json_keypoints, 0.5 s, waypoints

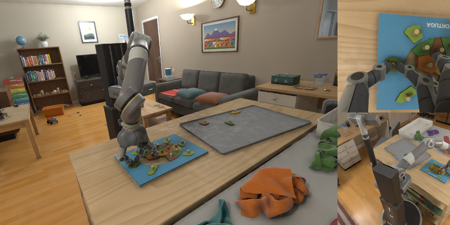R 559 -357 46, -29 10 -95, 18 98 5, 7, tips 0 -17 176, 30 94 176, 0 13 179, -30 95 176. Base. Camera 1177 -728 476, -68 66 -32, 71 70 -8
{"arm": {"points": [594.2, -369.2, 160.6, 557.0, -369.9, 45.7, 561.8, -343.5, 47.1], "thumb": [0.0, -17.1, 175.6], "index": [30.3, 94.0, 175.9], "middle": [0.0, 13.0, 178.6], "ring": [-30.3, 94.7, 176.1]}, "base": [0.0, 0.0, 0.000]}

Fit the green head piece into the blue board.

{"arm": {"points": [595.5, -368.4, 156.2, 556.8, -372.1, 41.5, 562.5, -340.3, 43.1], "thumb": [0.0, -20.3, 175.5], "middle": [0.0, 16.5, 178.7], "ring": [-30.3, 94.6, 176.1]}, "base": [0.1, 0.0, 0.001]}
